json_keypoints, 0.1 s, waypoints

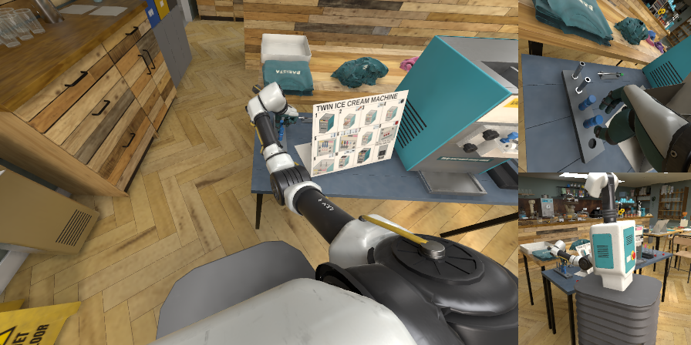R 637 -351 827, 0 0 -100, 39 -92 0, 33, tips 15 23 125, 24 71 125, 6 71 125, -10 40 66, -21 39 59. Base. Head -20 52. Camera 106 -29 1363, 51 -21 -84, -34 -94 3
{"arm": {"points": [637.4, -351.4, 947.5, 626.8, -327.0, 827.5, 647.5, -375.8, 827.4], "thumb": [15.1, 22.7, 124.5], "index": [24.0, 70.6, 125.3], "middle": [5.8, 70.9, 125.1], "ring": [-9.8, 39.9, 66.1], "little": [-21.5, 39.1, 59.5]}, "base": [0.0, 0.0, 0.000], "head": [-0.349, 0.902]}

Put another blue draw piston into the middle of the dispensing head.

{"arm": {"points": [636.9, -352.2, 935.2, 627.1, -327.0, 815.2, 647.5, -376.9, 815.1], "thumb": [15.2, 22.8, 124.5], "index": [23.8, 71.0, 125.3], "ring": [-9.8, 39.9, 66.2], "little": [-20.9, 38.8, 59.6]}, "base": [0.0, 0.2, 0.001], "head": [-0.360, 0.901]}
